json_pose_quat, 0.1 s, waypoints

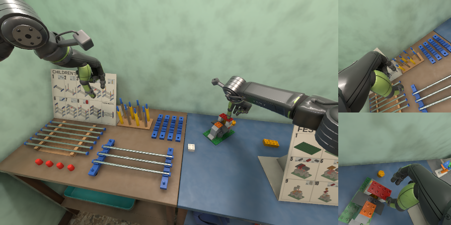R 667 -212 147, 0 1 -100, 69 -72 0, 40, tips 15 20 124, 23 74 125, 6 75 125, -10 40 66, -21 40 59. L 453 311 364, 0 0 -100, -100 1 0, 25, tips 15 -19 125, 15 -75 125, 6 -44 74, -10 -40 67, -21 -39 59. Base. Camera 106 16 597, 75 13 -65, 17 -99 0
{"right": {"position": [0.667, -0.212, 0.147], "rotation": [0.003, -0.928, -0.373, -0.002], "gripper": 0.040, "thumb": [0.015, 0.020, 0.124], "index": [0.023, 0.074, 0.125], "middle": [0.006, 0.075, 0.125], "ring": [-0.010, 0.040, 0.066], "little": [-0.021, 0.040, 0.059]}, "left": {"position": [0.453, 0.311, 0.364], "rotation": [0.002, -0.705, 0.709, 0.000], "gripper": 0.025, "thumb": [0.015, -0.019, 0.125], "index": [0.015, -0.075, 0.125], "middle": [0.006, -0.044, 0.074], "ring": [-0.010, -0.040, 0.067], "little": [-0.021, -0.039, 0.059]}, "base": [0.000, 0.000, 0.000]}

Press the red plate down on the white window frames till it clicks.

{"right": {"position": [0.683, -0.222, 0.143], "rotation": [0.000, -0.928, -0.373, -0.002], "middle": [0.006, 0.076, 0.125], "little": [-0.021, 0.040, 0.058]}, "left": {"position": [0.455, 0.311, 0.363], "rotation": [0.004, -0.705, 0.709, 0.002], "thumb": [0.015, -0.019, 0.124], "index": [0.016, -0.075, 0.125]}}
